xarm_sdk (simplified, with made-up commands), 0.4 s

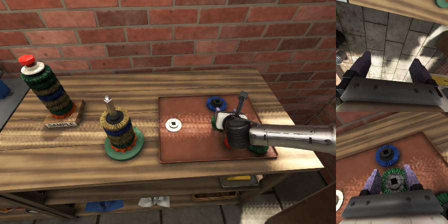R 645 -263 66, 85 -15 -50, -18 -98 0, 56. L 330 399 346, 0 0 -100, 0 -100 0, 94. Camera 237 -5 580, 64 -4 -77, -6 -100 0
right.set_servo_cartesian([645.1, -263.2, 65.7, 180.0, -59.9, -10.3])
right.set_gripper_position(502)
left.set_servo_cartesian([329.7, 399.4, 346.0, 180.0, 0.1, 0.0])
left.set_gripper_position(850)

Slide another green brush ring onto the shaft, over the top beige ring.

right.set_servo_cartesian([645.2, -262.1, 44.5, 180.1, -60.1, -10.4])
right.set_gripper_position(140)
left.set_servo_cartesian([329.8, 399.7, 346.2, 180.0, 0.1, 0.0])
